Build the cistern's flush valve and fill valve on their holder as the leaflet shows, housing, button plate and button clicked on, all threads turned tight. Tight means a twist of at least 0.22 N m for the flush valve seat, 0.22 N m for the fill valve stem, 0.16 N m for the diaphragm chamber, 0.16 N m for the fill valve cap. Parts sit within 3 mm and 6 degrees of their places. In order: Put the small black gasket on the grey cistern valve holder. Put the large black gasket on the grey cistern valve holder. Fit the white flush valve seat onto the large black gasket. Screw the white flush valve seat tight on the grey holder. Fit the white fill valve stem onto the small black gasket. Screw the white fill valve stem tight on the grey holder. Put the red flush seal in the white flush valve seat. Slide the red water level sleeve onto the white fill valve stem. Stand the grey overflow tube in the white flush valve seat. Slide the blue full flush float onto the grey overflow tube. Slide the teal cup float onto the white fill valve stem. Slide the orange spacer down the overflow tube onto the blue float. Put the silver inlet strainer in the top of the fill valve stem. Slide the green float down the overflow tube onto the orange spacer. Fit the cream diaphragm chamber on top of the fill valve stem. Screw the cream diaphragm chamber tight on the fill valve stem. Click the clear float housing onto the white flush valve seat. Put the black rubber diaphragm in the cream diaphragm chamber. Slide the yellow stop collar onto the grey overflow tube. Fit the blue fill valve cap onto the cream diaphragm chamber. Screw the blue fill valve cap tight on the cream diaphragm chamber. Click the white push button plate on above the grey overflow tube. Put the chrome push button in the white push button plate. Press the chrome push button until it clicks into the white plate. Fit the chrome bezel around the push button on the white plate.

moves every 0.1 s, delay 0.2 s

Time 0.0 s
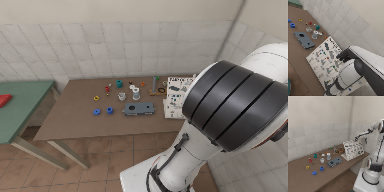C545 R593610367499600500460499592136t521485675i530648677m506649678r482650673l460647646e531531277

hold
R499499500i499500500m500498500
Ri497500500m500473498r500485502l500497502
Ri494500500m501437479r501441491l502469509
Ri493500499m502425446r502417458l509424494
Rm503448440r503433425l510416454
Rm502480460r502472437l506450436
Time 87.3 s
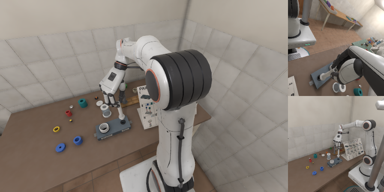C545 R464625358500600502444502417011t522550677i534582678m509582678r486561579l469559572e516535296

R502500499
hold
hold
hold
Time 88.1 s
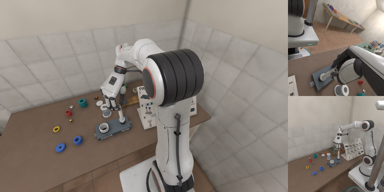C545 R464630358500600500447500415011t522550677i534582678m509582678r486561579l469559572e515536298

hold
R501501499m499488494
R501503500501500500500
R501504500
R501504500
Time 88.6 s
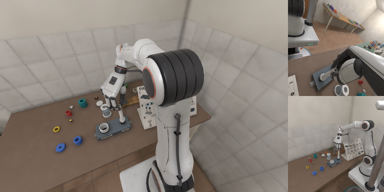C545 R464630358500600500447500415011t522550677i534582678m509582678r486561579l469559572e515536298

R501505500
R501504499
R501502498
R501502498
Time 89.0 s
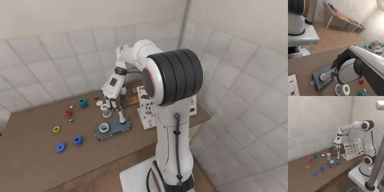C545 R464632358500600500447500415011t522550677i534582678m509582678r486561579l469559572e515536299

R501503499
R501504499
R501504499t500520494i498491497
R501505499
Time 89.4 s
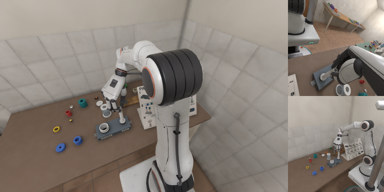C545 R464634358500600500447500415011t522550677i534582678m509582678r486561579l469559572e515536299

R501505500
R501499499
hold
hold
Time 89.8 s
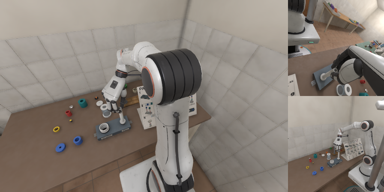C545 R464636358500600500447500415011t521549677i534582678m509582678r486561579l469559572e514536300

hold
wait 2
R500500500500504500500
R500500500500523500500t500517494i499493497m500490495
R500500499501544500500t500515495i499494498m500491496
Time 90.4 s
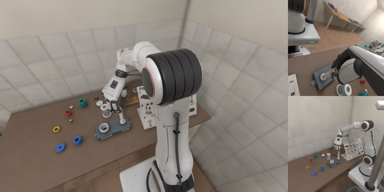C545 R465636358500600500446500416011t521549677i534582678m509582678r486561579l469559572e515536299

R501500499501553501500t500514496i499495498m500492496
R501499499502552501500t500512497i499496499
R501499499502547501500m499492497
R501499499502543501500t500512497m499492497
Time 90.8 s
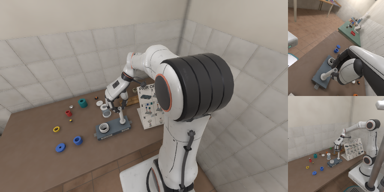C545 R464636358502600499407501464012t521549677i534582678m509582678r486561579l469559572e520533288

R501499499502539501500t501511497i499497499
R500499499503534501500
R500499499503527501500
R501499500502523500500
